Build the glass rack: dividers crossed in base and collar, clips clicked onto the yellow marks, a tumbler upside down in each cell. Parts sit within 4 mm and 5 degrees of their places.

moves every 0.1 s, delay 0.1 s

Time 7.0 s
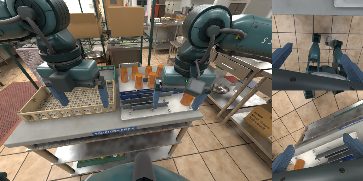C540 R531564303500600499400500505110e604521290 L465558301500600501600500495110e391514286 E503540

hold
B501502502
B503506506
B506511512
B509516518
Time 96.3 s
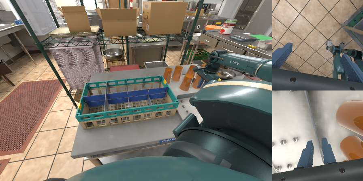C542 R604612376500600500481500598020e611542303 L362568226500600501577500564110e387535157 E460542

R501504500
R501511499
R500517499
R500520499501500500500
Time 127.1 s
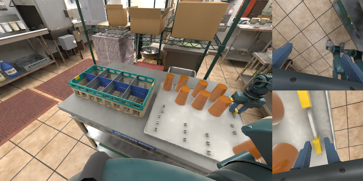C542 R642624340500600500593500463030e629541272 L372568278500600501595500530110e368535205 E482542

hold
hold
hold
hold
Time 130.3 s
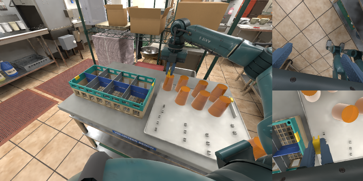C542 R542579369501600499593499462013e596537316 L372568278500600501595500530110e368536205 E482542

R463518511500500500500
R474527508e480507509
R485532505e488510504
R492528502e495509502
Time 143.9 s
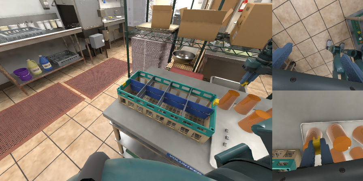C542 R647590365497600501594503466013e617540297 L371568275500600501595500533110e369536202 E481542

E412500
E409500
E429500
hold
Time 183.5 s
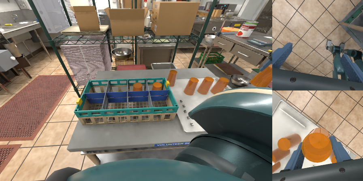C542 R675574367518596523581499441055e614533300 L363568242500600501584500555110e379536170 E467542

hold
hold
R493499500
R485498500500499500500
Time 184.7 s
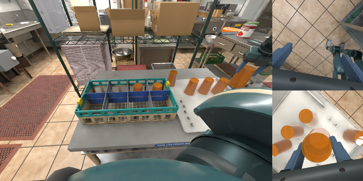C542 R639574364516596525586499450055e622530277 L363568242500600501584500555110e379536170 E467542

R445499498500495500500
R445499498500495500500e500502501
R447500498500495501500
R447500499500495501500
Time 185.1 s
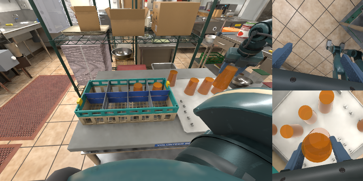C542 R615574363514596526590499456055e622528275 L363568242500600501584500555110e379536170 E467542

R447500499499495500500
R445500498499495500500
R446500498500496500500
R447500497500496501500e495507523
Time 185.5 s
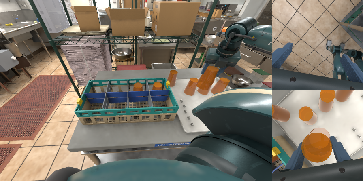C542 R592574362512596526593498463055e621529281 L363568242500600501584500555110e379536170 E467542

R447500496500495501500e492509528
R446500495500495500500e490510531
R446501494500496500500e487513535
R446501493500496500500
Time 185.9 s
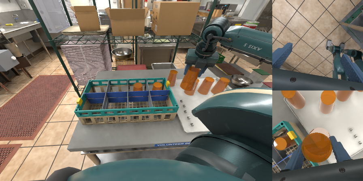C542 R568574360510596527595498469055e618532293 L363568242500600501584500555110e379536170 E467542

R447500492500495501500
R448501490499495501500
R448500488499495500500
R448500486500495500500
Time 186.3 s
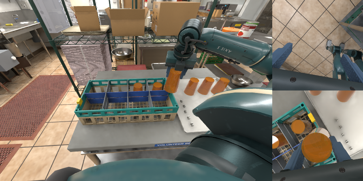C542 R545575356508596527597499476055e609538309 L363568242500600501584500555110e379536170 E467542

R448500484500494500500
R449500483500495500500
R449501483500495500500e455508533
R451501483500495500500e459496527
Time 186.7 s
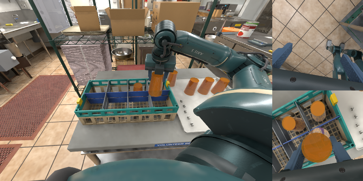C542 R523575349506596528599498483055e593545326 L363568242500600501584500555110e379536170 E467542

R459503486499496501500e467490519
R468507489499497501500e475490513
R481512493500498500500e487492507
R491512497e496493503
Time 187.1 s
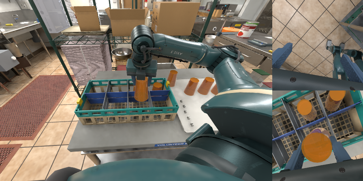C542 R506577343505596528599498489055e577543335 L363568242500600501584500555110e379536170 E467542

R497508499
hold
hold
hold
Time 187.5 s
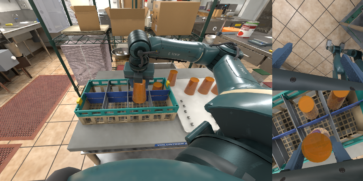C542 R505579343505596528599498489055e576540335 L363567242500600501584500555110e379536170 E467542

R501508500
R501517500
R502528500501500501500
R502537500
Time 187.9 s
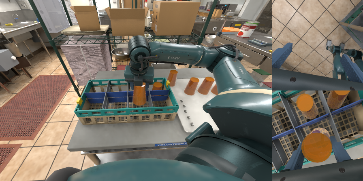C542 R505585343504596528599499489055e576542335 L363567242500600501584500555110e379536170 E467542

R501543500
R500543500
R500535500
R500526500
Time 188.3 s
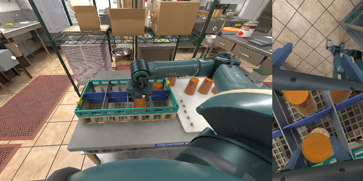C542 R506603342504596528599499489055e578549334 L363567242500600501584500555110e379536170 E467542

R500517500
R500511500
hold
R500501499500500500516
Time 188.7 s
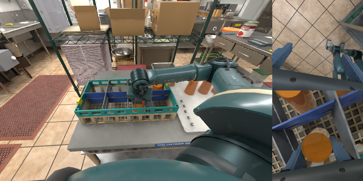C542 R506609343504596529599500489055e578552333 L363567242500600501584500555110e379536171 E467542

hold
R500501500
hold
hold
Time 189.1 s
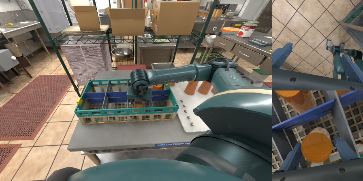C542 R506610343504596529599499489071e578552333 L363567242500600501584500555110e379536171 E467542

hold
R500493500
R500484500e501491501
R501472500e502486501
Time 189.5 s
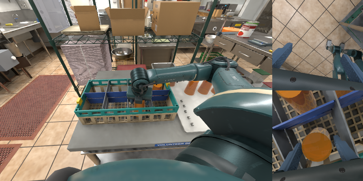C542 R506608342504596529599499489071e578552333 L363567242500600501584500555110e379536170 E467542

R504464501
R510458503
R518458505500500500507
R529465508499500500500
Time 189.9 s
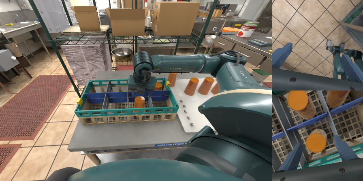C542 R509592343503596529599500489071e581546333 L363568242500600501584500555110e379536170 E467542

R538474511497500500500
R545486513497500500500
R549495514497500500500
R552501512497500500500
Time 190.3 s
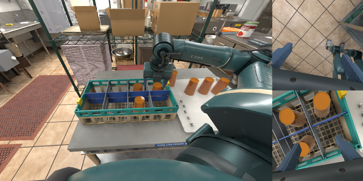C542 R526583348503597525599500489078e595541324 L363568242500600501584500555110e379536170 E467542

R552503511497500500500
R554505508497500500500
R553505505497500500500
R553505502497500500500e523497460
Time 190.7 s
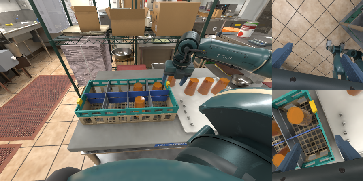C542 R549584353502598521599500489078e611539306 L363568242500600501584500555110e379536170 E467542

R554505501497500500500
R554505499498500500500
R554505496498500500500
R553504494498500500500
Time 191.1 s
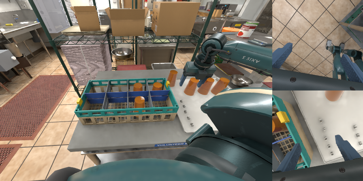C542 R572586353502599517599500489078e619537289 L363568242500600501584500555110e379536170 E467542

R554504493498500500500e507499467
R553505492497500500500e505499471
R553505492497500500500e503499476
R553505491497500499500e502501480
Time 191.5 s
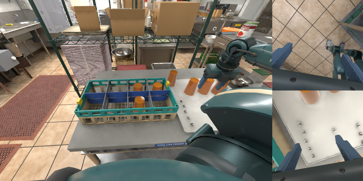C542 R596588350501599513599500489078e623536274 L363568242500600501584500555110e379536170 E467542

R552504491498500499500
R552504491498500500500
R553505490497500500500
R553505491497500500500
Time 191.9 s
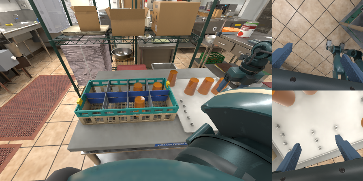C542 R619590346501600509599500489078e624536266 L363568242500600501584500555110e379536170 E467542

R553505491497500500500e500502499
R552504491497500500500e500504503
R551504491498500500500e500501507
R551505491497500500500e499500512
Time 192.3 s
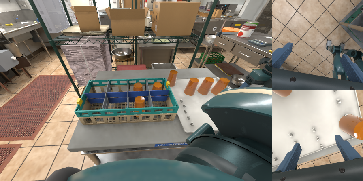C542 R642592342500600505599501489078e624536266 L363568242500600501584500555110e379536170 E467542

R551505491497500499500e499504517
R547504492498500499500
R541503494498500499500
R530502495
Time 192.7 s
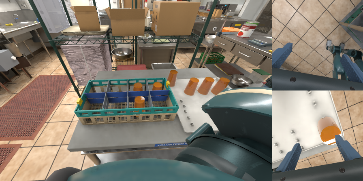C542 R663594338499600501599501489078e623537273 L363568242500600501584500555110e379536170 E467542

R519502497499500500500
R510501499
hold
R500500501500500499500
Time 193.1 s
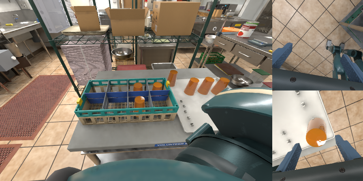C542 R671594337499600500599501489078e622538280 L363568242500600501584500555110e379536170 E467542

hold
R499501500
R498506500
R497512501
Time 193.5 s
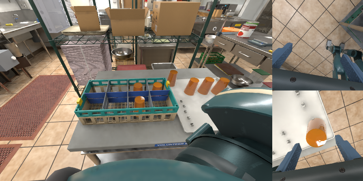C542 R670595337500600500599500489078e622538280 L363568242500600501584500555110e379536170 E467542

R498517501500500499500
R499520501
R499521500
R500520500
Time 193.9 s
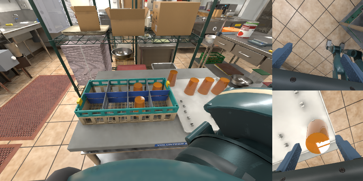C542 R670603337501600500599499489078e622540279 L363568242500600501584500555110e379536170 E467542

R500517500
R500514500
R500508500
hold
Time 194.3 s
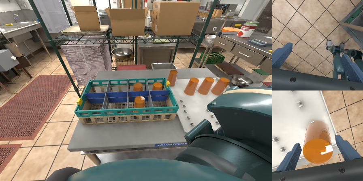C542 R670610337501600500599499489078e622542280 L363568242500600501584500555110e379536170 E467542

hold
R500500500500500500495
hold
R500500500500500500495
